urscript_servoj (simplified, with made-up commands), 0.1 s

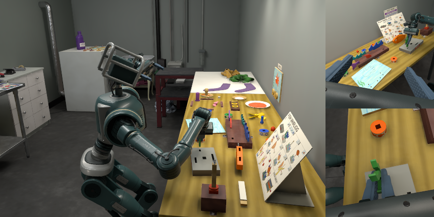R joints 65 55 -47 113 -78 85 -27, 427 -154 93, 8 56 -82, 99 -13 0, 8. L joints -19 69 91 126 -47 83 -28, 253 327 341, 69 -67 -27, -71 -55 -44, 110. Torso joints 249. Base. Camera 116 -1461 709, 9 94 -32, 99 -11 -3
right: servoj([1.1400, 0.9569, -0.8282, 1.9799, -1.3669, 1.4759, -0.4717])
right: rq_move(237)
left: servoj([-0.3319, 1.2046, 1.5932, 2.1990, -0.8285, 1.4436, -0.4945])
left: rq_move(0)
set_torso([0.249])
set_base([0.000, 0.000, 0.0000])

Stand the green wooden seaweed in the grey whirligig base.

right: servoj([1.1339, 0.9588, -0.8307, 1.9786, -1.3712, 1.4716, -0.4779])
right: rq_move(255)
